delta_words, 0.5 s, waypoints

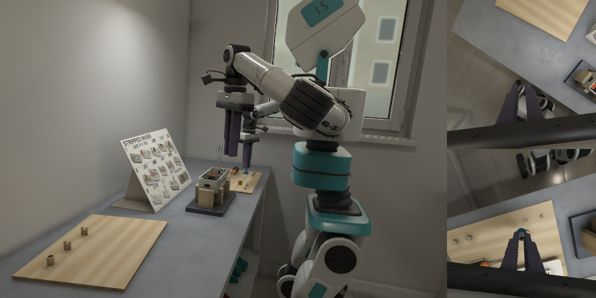R 136 377 1506, 0 100 0, -63 0 -78, 12. L 31 179 868, -1 100 0, -48 0 88, 15. Base. Camera 486, 1 20 98, 100 -6 0

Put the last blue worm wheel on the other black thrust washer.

R left 112 up 82 near 137 ccw 18 close 12 L right 0 B500500500
